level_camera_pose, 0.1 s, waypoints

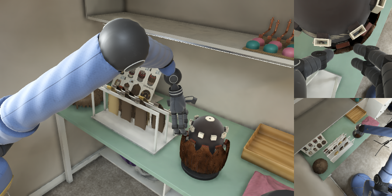R 201 627 886, 28 96 -7, -37 4 -93, 35, tips 0 -29 177, 15 29 178, -15 28 178. Base. Camera 850, 2 47 88, 100 -5 0
R550657471528596493463504407035t500500500i500500500m500500500 B500500500

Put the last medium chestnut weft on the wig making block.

R547653472528596493463504407035m500499500
